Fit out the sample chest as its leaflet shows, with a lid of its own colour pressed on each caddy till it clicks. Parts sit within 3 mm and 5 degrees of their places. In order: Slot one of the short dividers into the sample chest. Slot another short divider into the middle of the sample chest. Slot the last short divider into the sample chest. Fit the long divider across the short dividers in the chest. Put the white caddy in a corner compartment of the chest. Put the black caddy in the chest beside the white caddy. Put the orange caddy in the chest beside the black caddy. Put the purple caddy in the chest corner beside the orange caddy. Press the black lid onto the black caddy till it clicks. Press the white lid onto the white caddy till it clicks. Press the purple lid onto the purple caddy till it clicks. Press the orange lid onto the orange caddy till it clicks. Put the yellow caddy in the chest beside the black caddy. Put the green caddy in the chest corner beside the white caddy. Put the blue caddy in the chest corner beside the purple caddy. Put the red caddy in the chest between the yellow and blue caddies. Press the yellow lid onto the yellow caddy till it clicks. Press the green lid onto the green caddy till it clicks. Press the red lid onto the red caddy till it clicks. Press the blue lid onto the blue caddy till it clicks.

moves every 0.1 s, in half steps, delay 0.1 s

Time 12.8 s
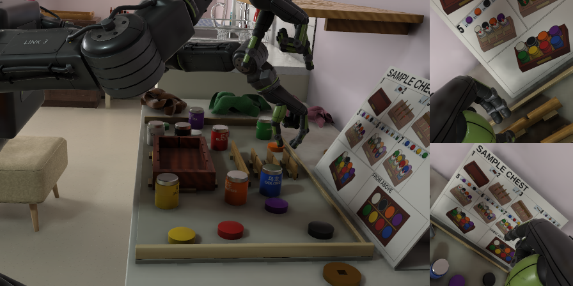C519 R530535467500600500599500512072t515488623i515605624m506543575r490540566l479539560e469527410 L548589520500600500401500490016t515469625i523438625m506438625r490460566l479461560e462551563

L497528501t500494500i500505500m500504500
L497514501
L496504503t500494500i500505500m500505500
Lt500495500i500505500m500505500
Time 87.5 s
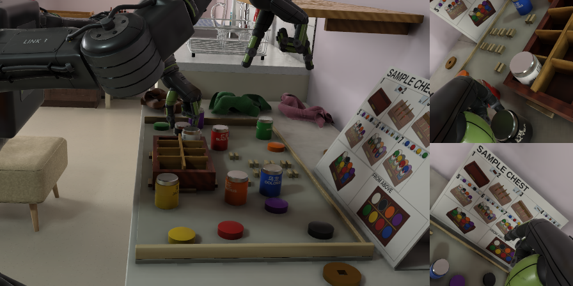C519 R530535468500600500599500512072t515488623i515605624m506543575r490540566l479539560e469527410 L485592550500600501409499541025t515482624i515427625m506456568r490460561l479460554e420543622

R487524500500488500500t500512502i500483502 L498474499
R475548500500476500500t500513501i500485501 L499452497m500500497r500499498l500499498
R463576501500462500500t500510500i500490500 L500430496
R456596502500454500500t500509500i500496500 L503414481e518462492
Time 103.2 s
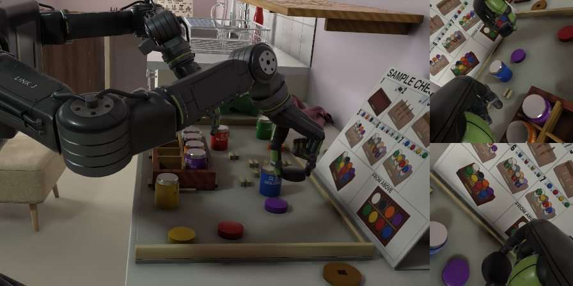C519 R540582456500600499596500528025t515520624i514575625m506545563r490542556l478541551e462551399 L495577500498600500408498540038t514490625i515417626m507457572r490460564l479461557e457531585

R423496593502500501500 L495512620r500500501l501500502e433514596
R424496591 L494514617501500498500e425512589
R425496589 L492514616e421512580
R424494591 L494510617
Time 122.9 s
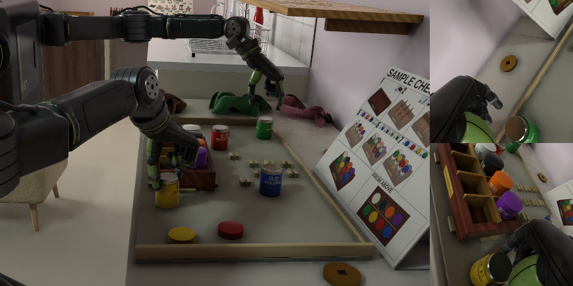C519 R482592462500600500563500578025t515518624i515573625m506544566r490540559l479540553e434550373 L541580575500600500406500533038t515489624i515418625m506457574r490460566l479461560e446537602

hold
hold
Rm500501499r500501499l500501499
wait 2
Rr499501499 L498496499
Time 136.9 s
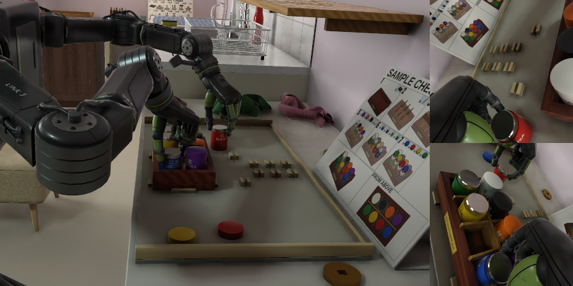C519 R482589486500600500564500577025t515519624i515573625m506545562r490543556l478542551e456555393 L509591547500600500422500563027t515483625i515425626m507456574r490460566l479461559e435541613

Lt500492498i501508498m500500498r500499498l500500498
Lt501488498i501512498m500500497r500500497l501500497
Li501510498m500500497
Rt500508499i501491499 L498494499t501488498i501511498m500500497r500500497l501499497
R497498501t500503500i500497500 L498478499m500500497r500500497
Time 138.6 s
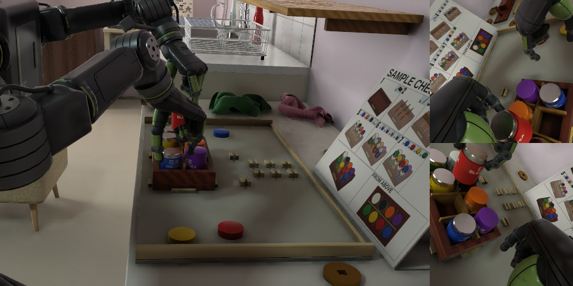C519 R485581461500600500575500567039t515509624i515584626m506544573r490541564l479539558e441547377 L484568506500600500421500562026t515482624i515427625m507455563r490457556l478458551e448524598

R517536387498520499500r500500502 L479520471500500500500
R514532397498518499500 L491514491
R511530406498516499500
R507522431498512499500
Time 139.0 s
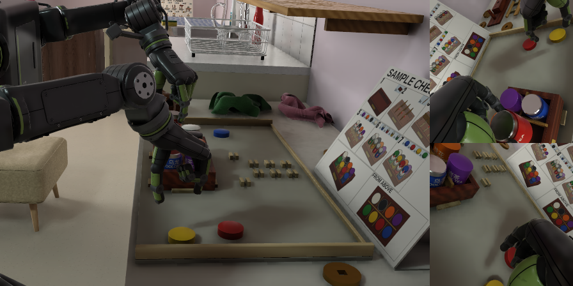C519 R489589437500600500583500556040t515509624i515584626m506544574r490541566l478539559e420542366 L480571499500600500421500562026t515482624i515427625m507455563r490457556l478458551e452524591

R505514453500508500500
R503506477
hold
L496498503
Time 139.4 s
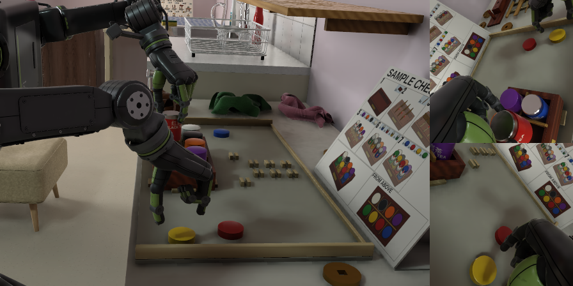C519 R490592428500600500586499552040t515509624i515584626m506544574r490541566l478539559e413539365 L480571499500600500421500562026t515482624i515427625m507455563r490457556l478458551e452524591

hold
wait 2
R498496504
L498498504
hold
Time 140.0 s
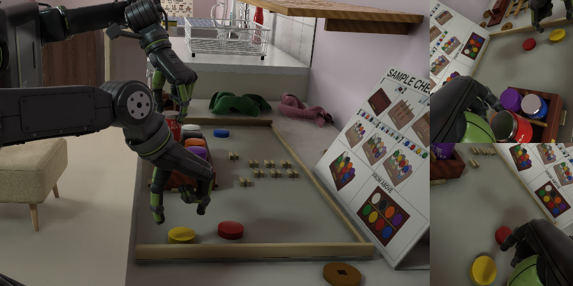C519 R490592428500600500586500552040t515509624i515584626m506544574r490541566l478539559e413539365 L480571499500600500421500562026t515482624i515427625m507455563r490457556l478458551e452524591

hold
hold
R500518504 L500514500
R503536506499500502500 L500532500
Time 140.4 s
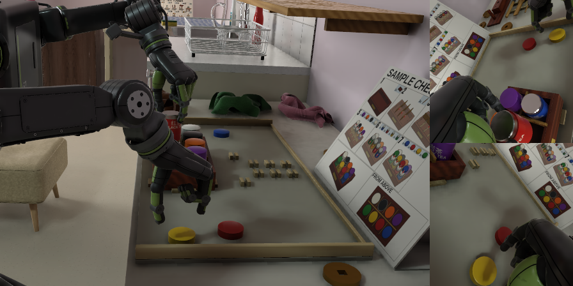C519 R490592428501600500586499552040t515509624i515584626m506544574r490541566l478539559e413539365 L480571500500600500421500562026t515482624i515427625m507455563r490457556l478458551e452524591

R502542505 L500544500
R499538502t500505500i500496500 L497546501
R496524503 L497544501
Rt500505500i500495500 L496544503
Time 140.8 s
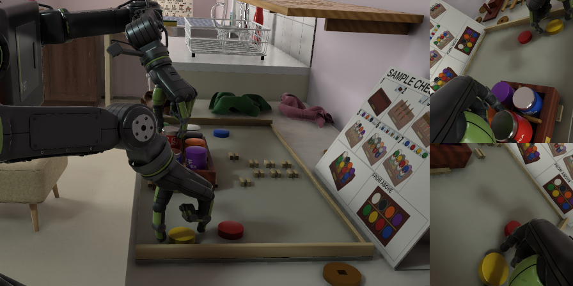C519 R491601429499600500586501551039t515510624i515583626m506544574r490541566l478539559e415541365 L481580499500600500421500562026t515482624i515427625m507455563r490457556l478458551e453529591

R499498502t500504500i500495500 L496534503
Rt500503500i500495500 L497520501
Rt500503500i500495500 L497510501
R497498501t500504500i500494500
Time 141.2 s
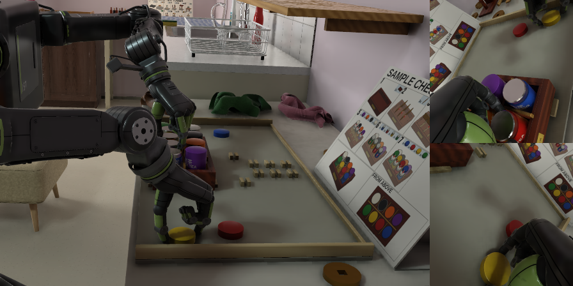C519 R491602429500600500586500552029t515516624i515576626m506544574r490541566l478539559e415542365 L480588499500600500421500562026t515482624i515427625m507455563r490457556l478458551e454535591

Rt500504500i500494500
Rt500502500i500497499
Rt501506499i501493498m500500499r500500498l501500499
Rt501511499i502489498m500500497r500500497l501500497
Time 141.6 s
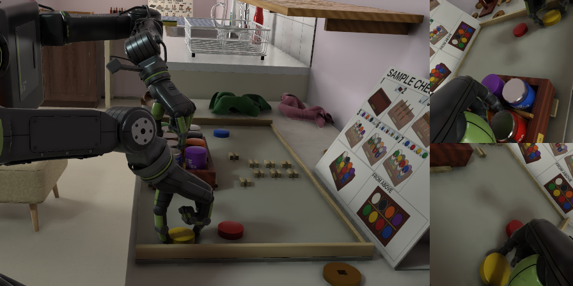C519 R491602429500600500586500552027t515517624i515574625m507544574r490541566l478539559e415542365 L480588499500600500421500562026t515481624i515427625m507455563r490457556l478458551e454535591

R499494502t501512498 Lt500492499i501508499
R498478504t501512498i501489498m500500497r500500497l501500497 L499498502t500497500i500503500
R496456507m500500497r500500497l501500497 L499496502t500501500i500499500
R496430520i501488498m500500497 Lt500503500i500497500
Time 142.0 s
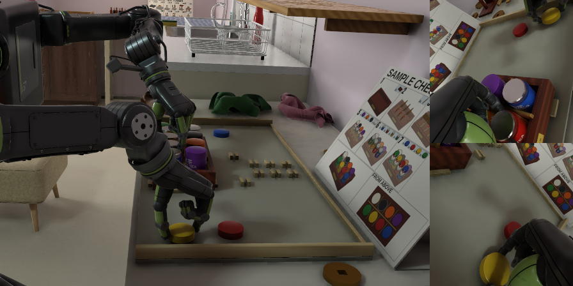C519 R491599429500600500586500551026t515518624i515573625m507544570r490540562l479539556e415541365 L481588499500600500421500562027t515482624i515426625m507455563r490457556l478458551e454535591

R494416540501496498500m500500497r500500497l500500498 L497494501t500504500i500495500
R489424571500492500500m500500497l500500498 L497478501e500478496
R484444598500488500500e574518526 L497458505i500497500m500501503r500502502l501502502
R484466616500486500500m500500497r500501498l500501498e593522538 L496438520502498501500m500501507r500501504l500501503
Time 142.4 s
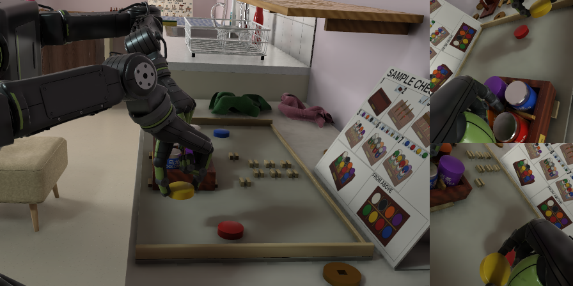C519 R489583441500600500583500555026t515518624i515573625m507544566r490540559l479539553e420542366 L480585499500600500421500562033t515486624i515421625m507455563r490457556l478458551e454533591

R482484619500486500500e601528554 L494430542502496501500t500505500i500495500m500502507r500502507l500501504
R481490621500486500500e602526564 L489460576500494500500m500500506l500501503
R480490623500486500500m500501498r499501498l500501499 L484498607500492500500m500500505r500500504l501502504
R480490623500486500500 L481520621500490500500r500500502
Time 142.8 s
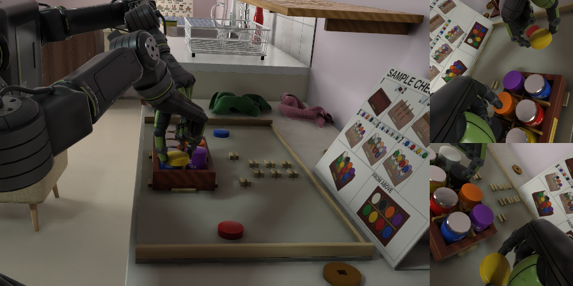C519 R485580467500600500577500564026t515518624i515573625m507544564r490541557l479540552e442548378 L479575512500600500419500559038t515490624i515417625m507457571r490459562l478460555e447526599

R481490621500486500500 L481524621500490500500r500500502l501501504
R482492619500486500500 L480526618502490501500l500500502
R482492619500488500500 L480526618502490501500r500500502l500500502
R480492610500488500500 L480526618500490500500r500501501
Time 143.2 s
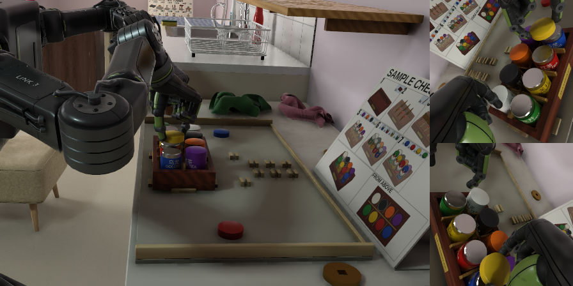C519 R482578494500600499570501572026t515518624i515573625m507545562r490542556l478541551e462551399 L475581538500600500415500552040t515491624i515416625m507457574r490459565l479461559e426532619

R483494595501488498500 L481526617500490500500
R488506564501492498500 L483524618502490501500
R494516533503496499500 L482524615502492501500
R496512512 L484522607502492501500
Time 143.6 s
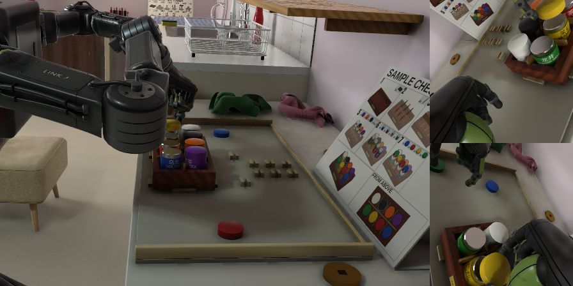C519 R479579512500600499565501576026t515518624i515573625m507545562r490542556l478541551e472551419 L471587565500600500411500546040t515491624i515416625m507457574r490460566l478461560e400537629

L486520594502492501500
R499500497500500500500 L488514573500494500500
L491508547500496500500
L495502522
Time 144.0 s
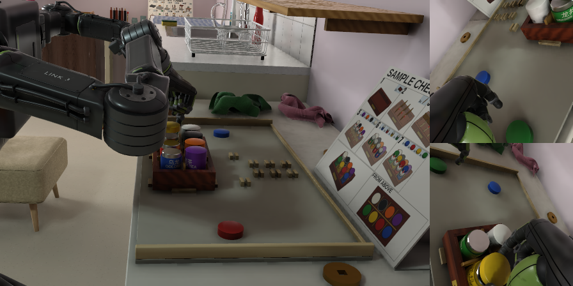C519 R479580513500600499564500576026t515518624i515573625m507545562r490542556l478541551e472552420 L468591584500600500409500541040t515491624i515416625m507457574r490460566l479461560e382538631

hold
L499498497
L499498497
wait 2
R497498496 L499498497
R498498495 L500498496
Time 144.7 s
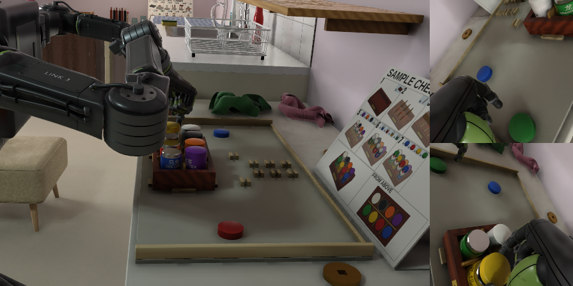C519 R479580513500600499564500576026t515518624i515573625m507545562r490542556l478541551e472552420 L468591586500600500409500541040t515491624i515416625m507457574r490460566l479461560e380538631

hold
hold
hold
R501510498 L495516493
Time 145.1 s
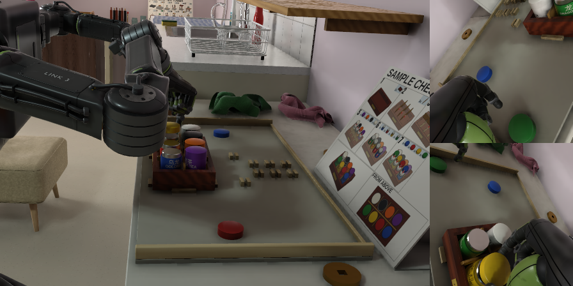C519 R479580512500600500564500576026t515518624i515573625m507545562r490542556l478541551e472552420 L468591585500600500409500541040t515491624i515416625m507457574r490460566l479461560e380538631

R501520498 L493534487501500498500
R501522498 L494542490
R501516498500500500500 L496540495t500495500i500505500
R499512497 L498524499
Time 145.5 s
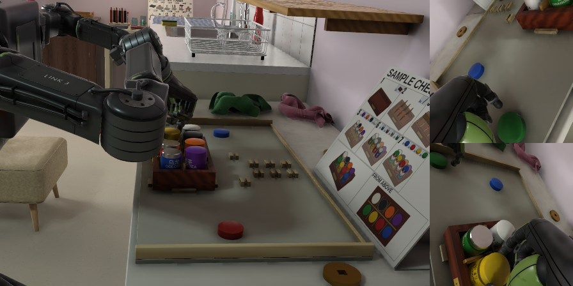C519 R479584513500600499564501577026t515518624i515573625m507545562r490542556l478541551e471554419 L467599584500600501409500541040t515491624i515416625m507457574r490460566l479461560e381539631

R498512499 L498506499t500495500i500505500
R498512499 L499500497t500496500i500505500
R499514497 L499498497t500496500i500505500
Lt500496500i500505500
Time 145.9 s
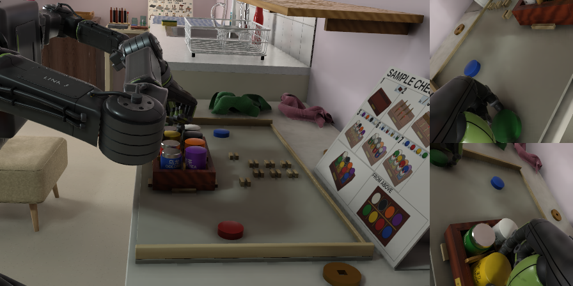C519 R479586513500600500564500577026t515518624i515572625m507545562r490542556l478541551e471555419 L467601584500600500409500541030t515485624i515423626m507457574r490460566l479461560e381539631

Lt500496500i500506500
Lt500500501i500501500
Lt501496500i501505499l500500499
Lt501491499i501509498m500500497r500500497l501500497
Lt501488498i502511498
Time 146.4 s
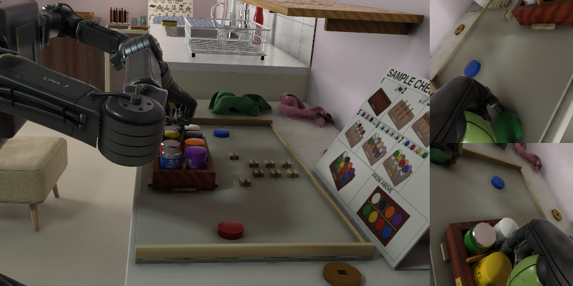C519 R479587513500600500564500577026t515518624i515572625m507545562r490542556l478541551e471556419 L467601584500600500409500541028t515484625i515426626m507457574r490460566l478461560e381539631

Rt501509499i501492499r500501500l500501500 L501496498i501510498m500500497r500500497l501499497
Rt500503500i500497500 L501482494t500487498i501512498m500500497r500500497l501499497
R499506497t500499500i500501500r500499500l500499500 L502464483499502502500m500500497r500500497
Rt500497500i500503500r500499500l500499500 L507458456499504502500m500500497r500500497l500500498
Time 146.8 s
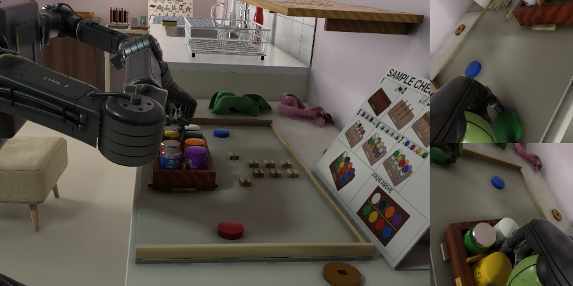C519 R479587513500600500564500577027t515517624i516573625m507545562r490542556l478542551e471556419 L468600583500600500409500541026t515482624i515427625m507457570r490460562l479460556e381539631

R499498497t500495500i500505500 L514458428500508500500t501488498m500500497r500500497l500500498
R500480496t501494500i500508500m500499505r500500503l501499503e502498501 L517460405500512500500e574490497
R503464490500502500500t501497500i500506500m500499506r500499503e504478500 L518460394500512500500m500500497r500499498l500499498e592484493
R513462464500504500500m500501507r500499507l501499506 L517460391500512500500e599482485
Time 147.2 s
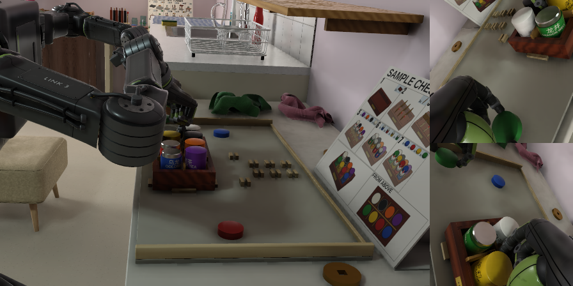C519 R479587513500600499564501576032t515514624i515577626m507545563r490541556l478541551e471556419 L470592572500600500411500545025t515482624i515427625m507456567r491460559l479460553e392538630

R525466432500508500500t500498500i500503500m500500506 L515462390498514499500e603480473
R536482408500512500500m500500505l500499503 L518458390499514497500m500499498r499499499l500499499
R539498396500512500500m500499504r500500502l500500502 L516460393501512498500
R542504391500512500500r500500502 L516464402500512500500
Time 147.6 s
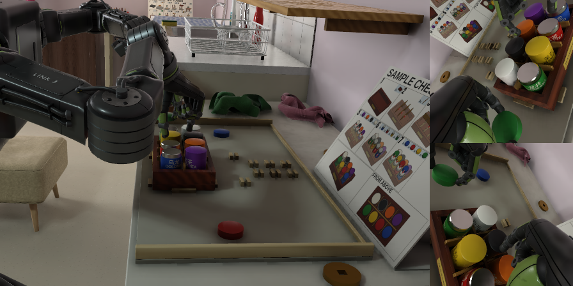C519 R485580500500600499569501573039t515510624i515583626m507544572r490540563l479539557e467551407 L474583546500600500416500555026t515482624i515427625m507456564r490459557l479459552e415533625

R543504389500514500500r500500502l501500502 L514472414500510500500r500498499
R543504389500514500500 L509488441498508499500
R542504391498514499500 L502506467
R540504395498514499500 L499508488
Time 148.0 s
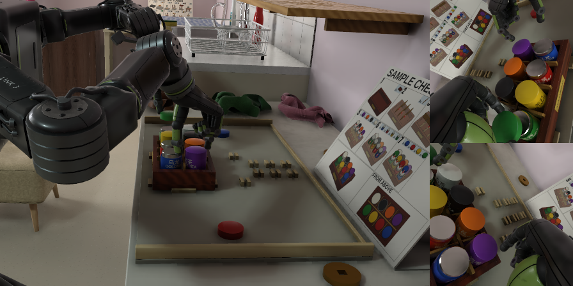C519 R495581475500600500576501565039t515509624i515584626m507544574r490540566l479539559e454550388 L477577528500600500421500561026t515482624i515427625m507455563r490457556l478458551e432530615

R541504393500514500500 L498504499
R542504391500514500500
R543508394500514500500
R535524412498510499500
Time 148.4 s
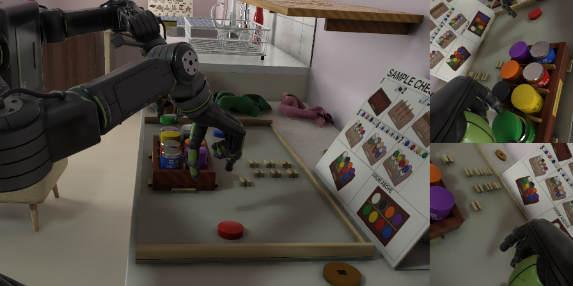C519 R504582451499600500582501557039t515509624i515584626m507544574r490540566l479539559e440548377 L477579526500600500421500561026t515482624i515427625m507455563r490457556l478458551e434531614

R524542434498508499500
R511544463 L499498502
R503536486
R499520497
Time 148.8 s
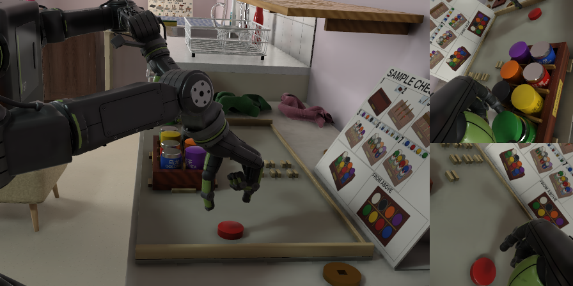C519 R510590436499600500586501552039t515509624i515584626m507544574r490540566l479539559e434548373 L478579526500600500421500561026t515482624i515427625m507455563r490457556l478458551e434531614

hold
hold
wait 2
R498498504
L498498504
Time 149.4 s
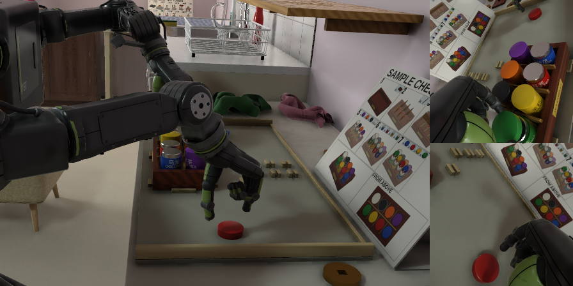C519 R510593436500600499586501552039t515509624i515584626m507544574r490540566l479539559e433549372 L478579526500600500421500561026t515482624i515427625m507455563r490457556l478458551e434531614

R498498504
R498496504
hold
hold
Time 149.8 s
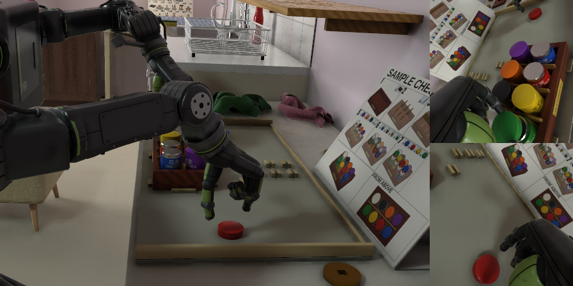C519 R510593436500600499586501552039t515509624i515584626m507544574r490540566l479539559e433549373 L478579526500600500421501561026t515482624i515427625m507455563r490457556l478458551e433531614

R504516502 L496510498
R509532505 L496520495
R507538504 L497520496
R501534503t500505500i500495500 L498514499
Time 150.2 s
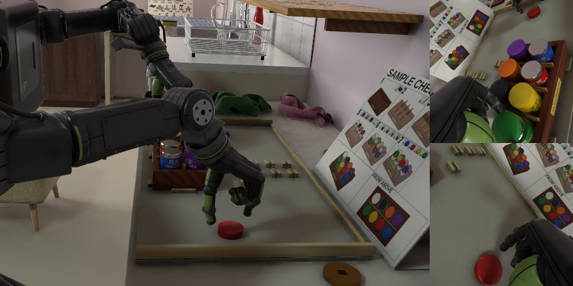C519 R511597437500600499586501552039t515509624i515584626m507544574r490540566l479539559e434550373 L477581526500600500421500561026t515482624i515427625m507455563r490457556l478458551e434532614

R497520501501502498500 L497512501
R497506501t500505500i500495500 L497512501
R497500501500500500500t500504500i500495500 L499512502e501498498
Rt500504500i500495500 L499510502e502496496
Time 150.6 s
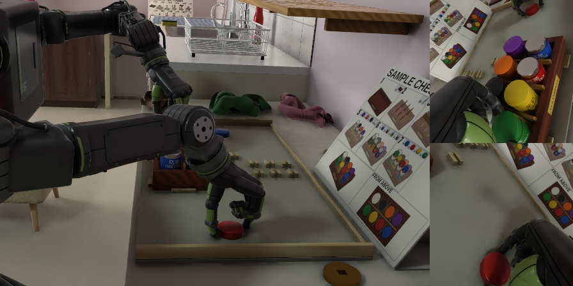C519 R512602437500600500586500551033t515514624i515579626m507544574r490540566l479539559e434552374 L477585525500600500421501561026t515482624i515427625m507455563r490457556l478458551e434534613

Ri500495500 L498508504e499504502
Rt500504500i500495500
Rt500499500i500499500
Rt500504500i500496499
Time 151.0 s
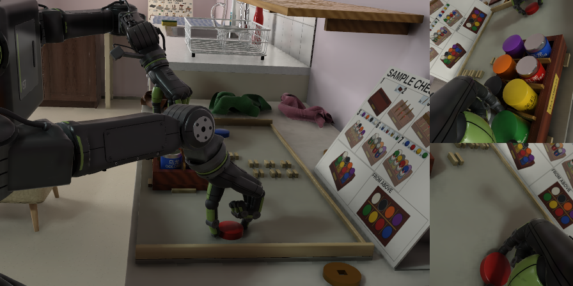C519 R512602437500600500586500551028t515517624i515575626m507544574r490540566l479539559e434551374 L477585525501600500421501561026t515482624i515427625m507455563r490457556l478458551e434534613

Rt501509499i501492498m500500497r500500497l500500498
Rt501512498i501489498
Rm500500497r500500497l501500497
Rt500512498i501489498m500500497r500500497l501501497
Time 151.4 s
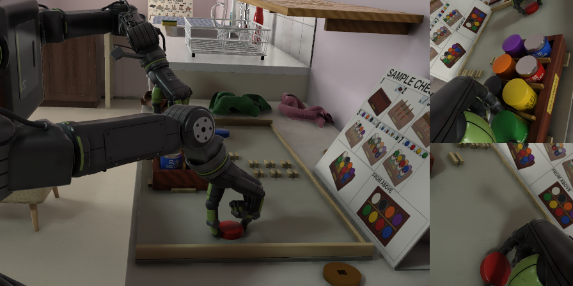C519 R512602437500600500586500551026t515518624i515573625m507544572r490540564l479539558e434551374 L477586525501600500421501561026t515482624i515427625m507455563r490457556l478458551e434534613

R497488501m500500497 L499504502t500494499i501506499
R496470503i501488498m500500497r500500497l500500498 Lt500501500i500501500
R492448516501498498500m500500497r500500497l500500498 L498502504t500502500i500498500
R482430538501494498500 Lt500504500i500496500
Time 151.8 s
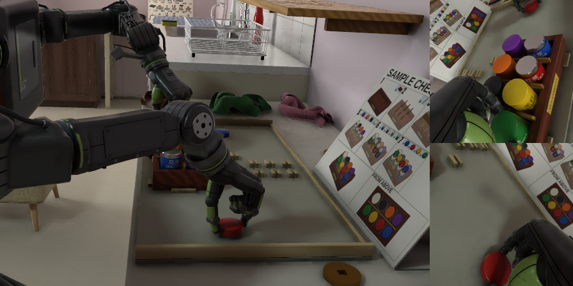C519 R511599437500600500586500551025t515518624i515573625m507544568r490540561l479540555e434551373 L477586525501600500421501561027t515483624i515427625m507455563r490457556l478458551e434534613

R469432563500490500500m500500497r500501497l500501498 L498490504t500506500i500492500m500501503r500501502l500501501
R455450589500486500500 L499470502t500505500i500493500m500501506r500503503l501503503
R448464602500486500500 L509456516t500502500i500496500r500502506l500502505
R446470605499484502500m500501498r500501499l500501499 L528454542m500500506r500501504
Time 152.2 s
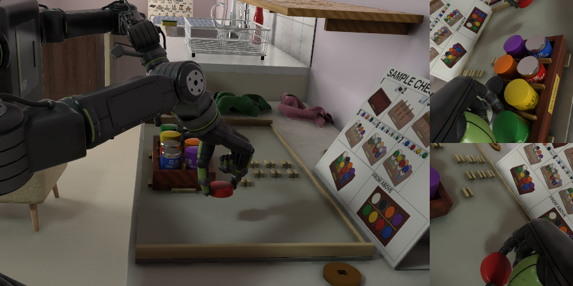C519 R507587447500600500583500556025t515518624i515573625m507544565r490541558l479540553e439549376 L478585526500600500421500561034t515487624i515421625m507456564r490458557l478459552e434533614

R446472605499484502500e560502545 L544474566t500502500i500497500m500500506l500500503
R446472605500484500500e562498554 L554504586500502500500r500500502
R446472605500484500500r499501499l500501499e564500563 L560526596502502501500l501500502
R446472605502484501500e564498575 L564532597r500500502
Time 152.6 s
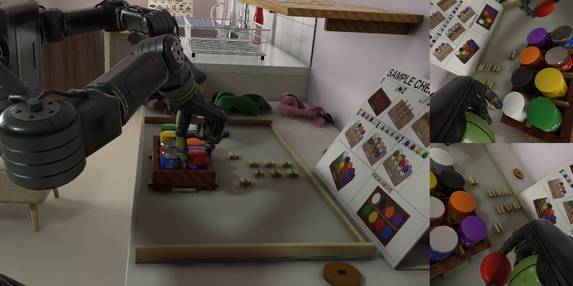C519 R495581470500600499576500565026t515518624i515573625m507545563r490542557l478541552e452550386 L485578536500600500421500562038t515489624i515417625m507457572r490459562l478461556e427532618

R449478600502484501500e560498579 L563534595r500500502l500500502
R452486590500486500500e553496576 L563534595501502498500r500500502l500500502
R462500566500490500500 L558532590r500500502
R478520536502494501500 L553528583
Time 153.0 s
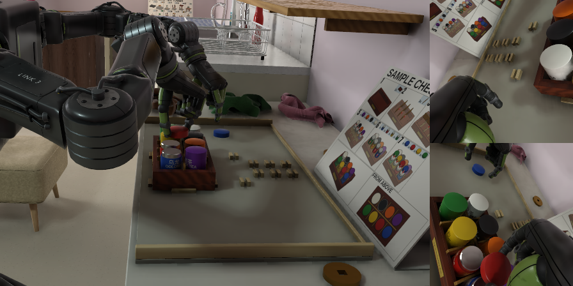C519 R483576495500600499566500575026t515518624i515573625m507545563r490542556l478542551e465549402 L501586560500600500422500563040t515491624i515416625m507457574r490460565l478461559e423536621

R492524511 L543520564
L531514544
L518508526e509498496
R499498497 L506502510e506492497
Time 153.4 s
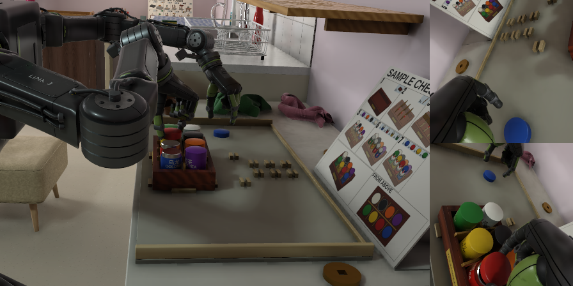C519 R480580500500600500564500576026t515518624i515573625m507545563r490542556l478542551e467551406 L511591574500600500422500563040t515491624i515416625m507457574r490460566l479461560e425540620

Le503496499
hold
hold
hold
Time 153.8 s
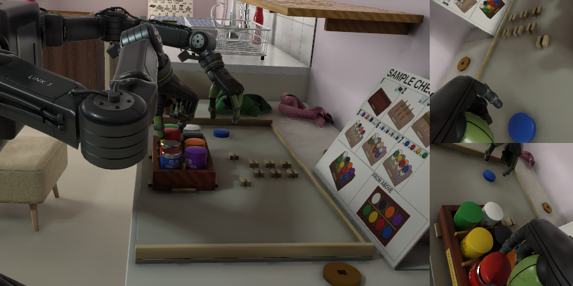C519 R480580500500600500564500576026t515518624i515573625m507545563r490542556l478542551e467552406 L512592577500600500422500563040t515491624i515416625m507457574r490460566l479461560e425539620

hold
R500500496 L497496496
hold
L499496497
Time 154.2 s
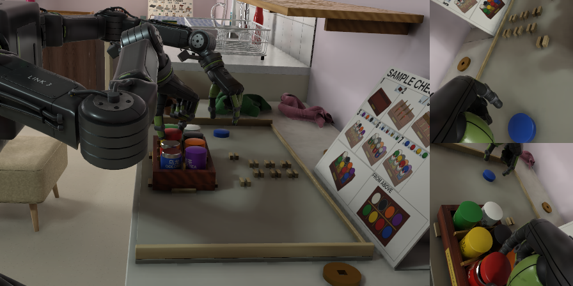C519 R480580499500600500564500576026t515518624i515573625m507545563r490542556l478542551e466552406 L512592576501600500422500563040t515491624i515416625m507457574r490460566l479461560e425539620

hold
hold
R496510498498500499500 L494514494499500502500
R496520500497500496500 L490532490
R496522500 L490540493
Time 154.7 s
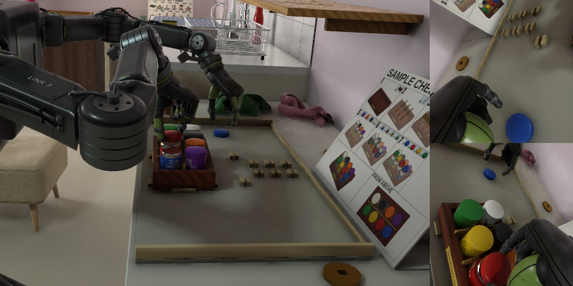C519 R480582499500600499565500576026t515518624i515573625m507545563r490542556l478542551e466552406 L512594576500600500422500563040t515491624i515416625m507457574r490460566l479461560e425539620

R498518499 L495538497t499495500i500505500
R499516497 L496522498
R499514497 L498506499t500495500i500505500
Lt500496500i500505500
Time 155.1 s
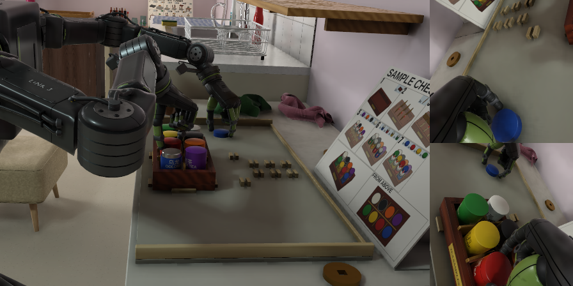C519 R480586500501600499565500576026t515518624i515573625m507545563r490542556l478542551e466554406 L511601575500600500422500563035t515488624i515419625m507457574r490460566l479461560e425543620

R497506496 L499498497t500497500i500505500
Lt500497500i500505500
Lt500496500i500505500
Li500501500
Li501504500
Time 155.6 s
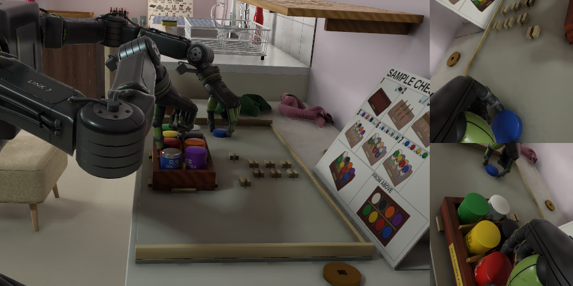C519 R480586500502600499564499576025t515519624i515573625m507545563r490542556l478542551e466555406 L511601575500600500422500563027t515483624i515425626m507457574r490460566l479461560e425543620

Lt501493499i501508498m500500498r500500498l500500498
Lt501489499i501512498m500500497r500500497l501500497
Rt500508499i501492499r500501500 L498494499m500500497
R499504497t500503500i500497500r500501500 L499478497t501488498i501512498m500500497r500500497l501499497
Rt500499500i500501500r500499500 L498458495m500500497r500500497
